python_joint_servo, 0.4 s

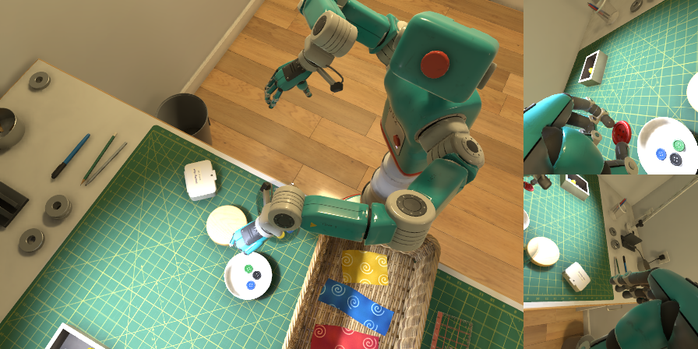R joints 129 20 -73 89 -92 106 -112, 334 -22 328, 0 0 -100, 100 0 0, 63, tips 10 -8 81, 14 69 82, 3 70 83, -8 70 80, -19 69 68. L joints 122 37 -115 69 91 -60 41, 482 191 190, 0 -3 -100, -99 -14 0, 9, tips 11 -18 72, 12 -44 73, 4 -29 45, -7 -27 39, -15 -27 36. Torso joints 386. Camera 476 458 1060, -6 -42 -91, -97 25 -5
right.servo_j([2.258, 0.355, -1.280, 1.556, -1.606, 1.851, -1.952])
right.gripper.move(0.063)
right.move_thumb(0.010, -0.008, 0.081)
right.move_index(0.014, 0.069, 0.082)
right.move_middle(0.003, 0.070, 0.083)
right.move_ring(-0.008, 0.070, 0.080)
right.move_little(-0.019, 0.069, 0.068)
left.servo_j([2.129, 0.654, -2.007, 1.211, 1.587, -1.056, 0.722])
left.gripper.move(0.009)
left.move_thumb(0.011, -0.018, 0.072)
left.move_index(0.012, -0.044, 0.073)
left.move_middle(0.004, -0.029, 0.045)
left.move_ring(-0.007, -0.027, 0.039)
left.move_little(-0.015, -0.027, 0.036)
torso.move(0.386)

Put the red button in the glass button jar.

right.servo_j([2.255, 0.356, -1.281, 1.559, -1.608, 1.849, -1.950])
left.servo_j([2.260, 0.726, -2.060, 1.579, 1.520, -1.080, 1.059])
left.gripper.move(0.000)
left.move_thumb(0.012, -0.021, 0.071)
left.move_index(0.012, -0.041, 0.072)
left.move_middle(0.004, -0.029, 0.044)
left.move_little(-0.014, -0.027, 0.036)
torso.move(0.387)
